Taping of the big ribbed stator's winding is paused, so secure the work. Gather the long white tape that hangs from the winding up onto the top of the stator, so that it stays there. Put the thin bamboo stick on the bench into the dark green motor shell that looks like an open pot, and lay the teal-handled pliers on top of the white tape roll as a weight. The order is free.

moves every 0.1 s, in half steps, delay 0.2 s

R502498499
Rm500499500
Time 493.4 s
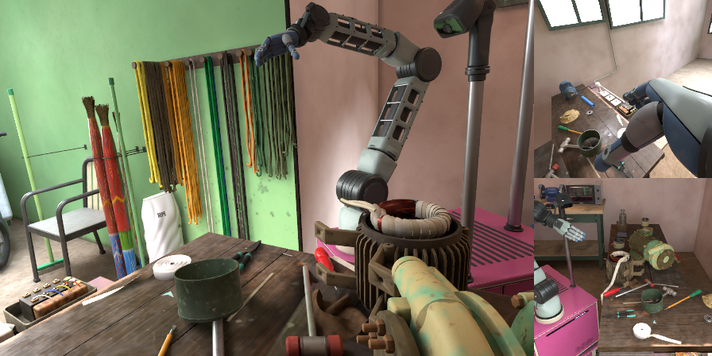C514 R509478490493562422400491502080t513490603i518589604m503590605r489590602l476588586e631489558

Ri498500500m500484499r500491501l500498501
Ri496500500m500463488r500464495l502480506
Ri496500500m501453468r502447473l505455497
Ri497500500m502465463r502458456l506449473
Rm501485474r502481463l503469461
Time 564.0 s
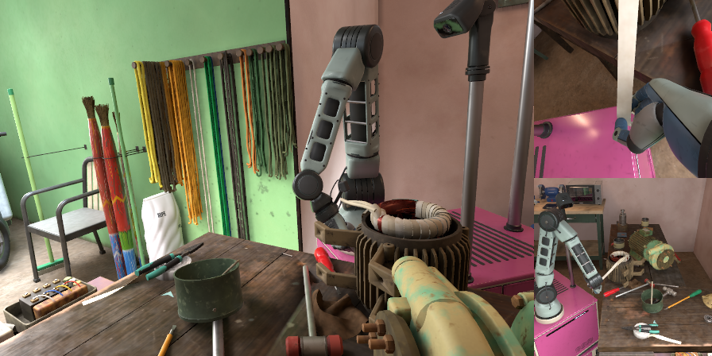C514 R557602459577558528488556418000t515534591i516544592m506538553r491536547l482535543e566475504

hold
hold
hold
hold
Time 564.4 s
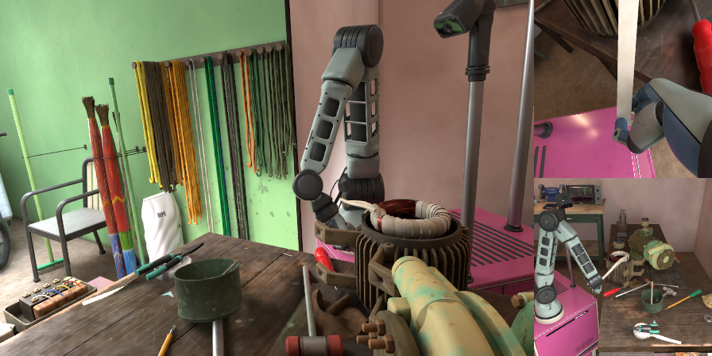C514 R557602459577558528488556418000t515534591i516544592m506538553r491536547l482535543e566475504

R499492498498502501500
R499484496
R496472491499504503500
R494458485500508507500
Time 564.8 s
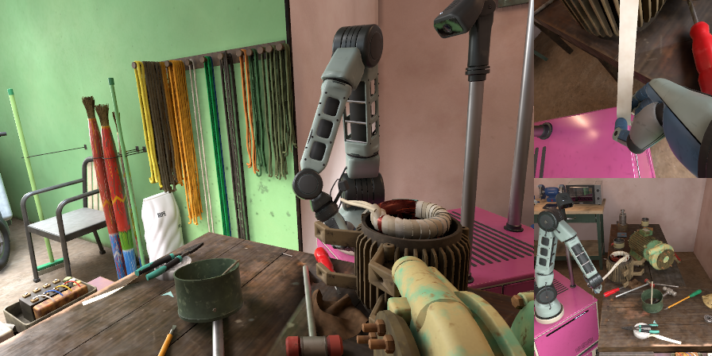C514 R556601459577558527487555418000t515534591i516544592m506538553r491536547l482535543e566475505

R491440480498512511500
R488424472496514512500
R486418468494520516500
R486422468495524521500
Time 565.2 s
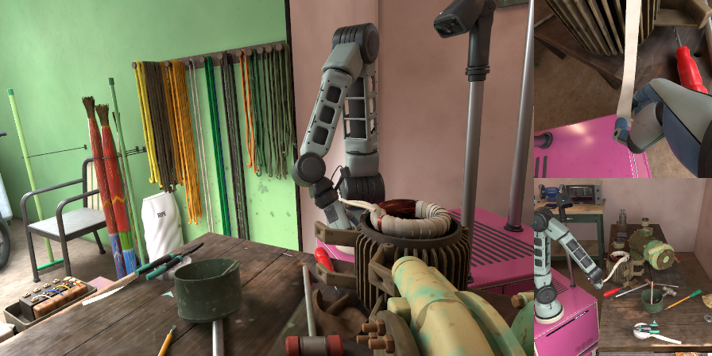C514 R555591455575563522478554418000t514534590i516544592m506538553r491536547l482535543e567472518

R489430469496526522500e502502595
R489436469496528522500
R490444471495528521500
R490448471493528522500
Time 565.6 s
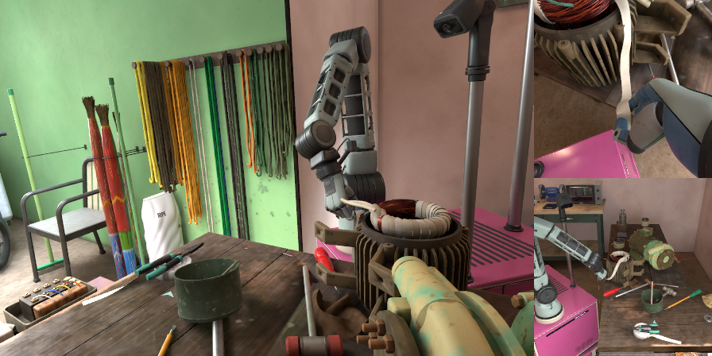C514 R551576447567574507457546422000t514534590i516544592m506538553r491536547l482535543e569472540

R491452472494526523500
R490452475494526523500
R492452474493528522500
R492454474495526521500
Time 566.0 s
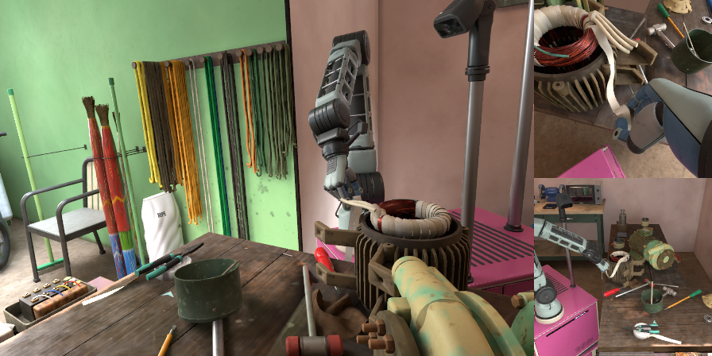C514 R548565440553584491435533432000t514534590i516544592m506538553r491536547l482535543e572473551

R493460476495522518500
R495470482496518515500t502512493
R499482491
R501494497499504503500
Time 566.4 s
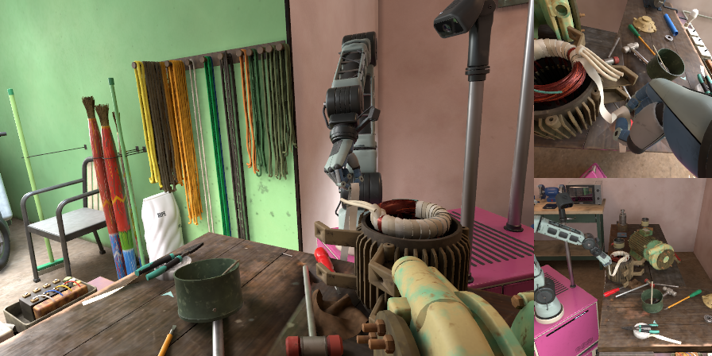C514 R546556435538590479420520444000t514534590i516544592m506538553r491536547l482535543e580473553

hold
hold
R503500501
hold
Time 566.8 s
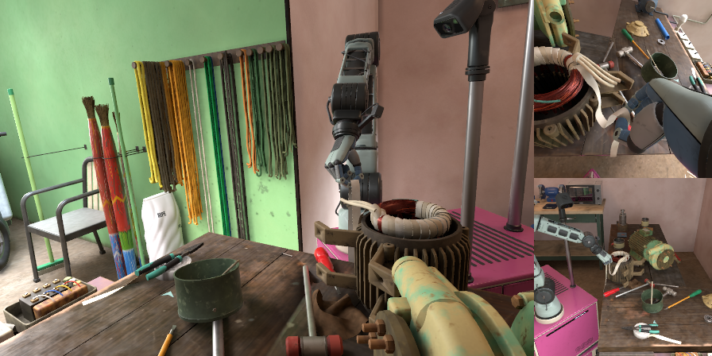C514 R545555434535591477418518446000t514534590i516544592m506538553r491536547l482535543e582473553

hold
hold
hold
hold
